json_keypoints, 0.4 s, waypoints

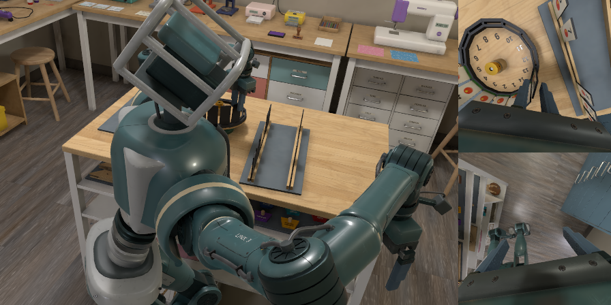R 343 -337 254, 0 0 -100, 0 -100 0, 110. L 354 497 141, -1 7 -100, 38 -92 -7, 22. Base. Camera -115 -772 835, 28 78 -55, 95 -29 7
{"right": {"points": [342.5, -336.8, 373.7, 342.6, -271.8, 253.7, 342.6, -401.8, 253.7]}, "left": {"points": [354.2, 488.4, 260.8, 361.5, 477.3, 139.7, 345.5, 516.1, 142.5]}, "base": [0.0, 0.0, 0.000]}

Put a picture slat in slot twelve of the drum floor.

{"right": {"points": [342.6, -336.9, 373.6, 342.6, -271.9, 253.6, 342.6, -401.9, 253.6]}, "left": {"points": [356.4, 442.5, 302.2, 366.2, 430.9, 181.6, 344.8, 463.5, 183.0]}, "base": [-0.2, 0.1, 0.000]}
